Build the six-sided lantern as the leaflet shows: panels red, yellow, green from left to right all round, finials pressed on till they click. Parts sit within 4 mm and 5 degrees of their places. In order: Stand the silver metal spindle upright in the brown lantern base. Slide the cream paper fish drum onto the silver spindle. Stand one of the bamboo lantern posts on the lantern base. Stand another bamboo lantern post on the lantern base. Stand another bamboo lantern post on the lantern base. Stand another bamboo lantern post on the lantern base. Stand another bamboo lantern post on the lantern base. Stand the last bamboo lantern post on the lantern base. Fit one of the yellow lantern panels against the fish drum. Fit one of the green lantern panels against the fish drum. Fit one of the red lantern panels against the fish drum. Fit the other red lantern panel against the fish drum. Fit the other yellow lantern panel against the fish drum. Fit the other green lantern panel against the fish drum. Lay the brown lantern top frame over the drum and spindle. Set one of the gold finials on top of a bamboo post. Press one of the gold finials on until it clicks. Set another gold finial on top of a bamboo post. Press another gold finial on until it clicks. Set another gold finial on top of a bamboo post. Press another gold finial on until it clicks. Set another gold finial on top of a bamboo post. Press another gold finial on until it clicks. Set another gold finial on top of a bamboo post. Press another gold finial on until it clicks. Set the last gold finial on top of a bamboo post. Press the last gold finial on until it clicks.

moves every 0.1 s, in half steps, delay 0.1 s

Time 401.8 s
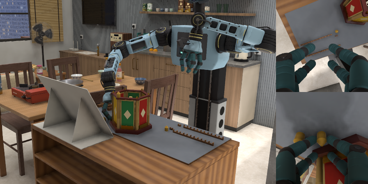C515 R469640643512590459596500528015t518484631i519516632m481519631r481484631e477561734 L560565596485598492456500590024t519520631i519480631m481480631r481520631e640530582

R500496500r500504501
R498478499m500499499r500505500
R492450503503504504500m500499499r500506500
R487416509504508506500r500506500
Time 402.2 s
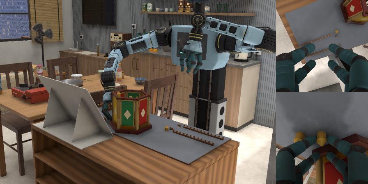C515 R469639642512591460596500528018t518482631i519517632m481516632r481489631e477561735 L560565596485599492456500590024t519520631i519480631m481480631r481520631e640530582

R480394517506512510500r500505500
R470380523510514512500t500503499i500493498m500494499r500504498
R465376525513516513500t500505500i500494500m500496500r500502500
R462374526513518513500t500502500i500497500m500496500
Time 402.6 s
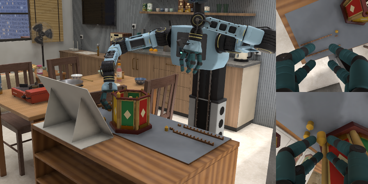C515 R466623645505592462597504522017t518483631i519516631m481516631r481495631e475554739 L560565596485598492456500590024t519520631i519480631m481480631r481520631e641530582

R461376528512518515500t500499500i500500499m500496501e495450511
R462374530512518515500i500500499m500496500
R466372532512520515500m500495500
R470372532513520513500m500495500
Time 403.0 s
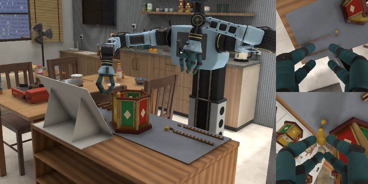C515 R459603649494595468599511513017t518482631i519515631m481511631r481496631e474546742 L560565596485599492456500590024t519520631i519480631m481480631r481520631e640530582

R485374526512524511500m500495500
R505378516508528506500t500502499i500496499m500497498r500504498
R535392502503532499500t500506498i500491497m500492496r500509495
R568416485496536491500t500509497i500486495m500488494r500515493e497472471
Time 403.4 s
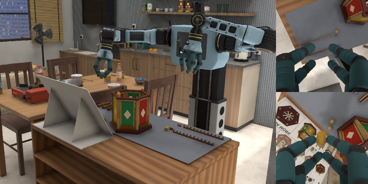C515 R455582654484596476599517500017t518482631i519515631m481508632r481495632e474539742 L560565596485599492456500590024t519520631i519480631m481480631r481520631e641530582

R593442471490538484500i500487495m500487494r500515493e497478467
R609464461486538479500e497488462
R615476455482536478500e498490461
R617482451480534477500
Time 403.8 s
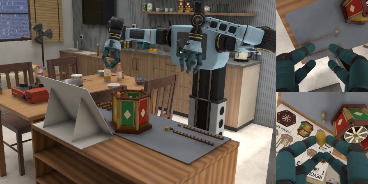C515 R468570650485596475597510478013t518484630i519513631m481508631r481497631e474536738 L560565596485599492456500590024t519520631i519480631m481480631r481520631e640530582

R617486447480534477500
R615490446482532478500
R609500443483528480500
R603514442487520487500
